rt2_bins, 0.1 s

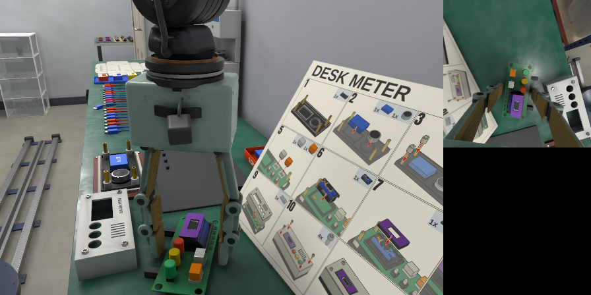R 978 129 30, 0 0 -100, -92 -40 0, 86. Base. Camera 1214 -178 346, -48 79 -40, 85 52 1

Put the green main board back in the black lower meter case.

0 128 128 128 128 128 128 162 128 128 128
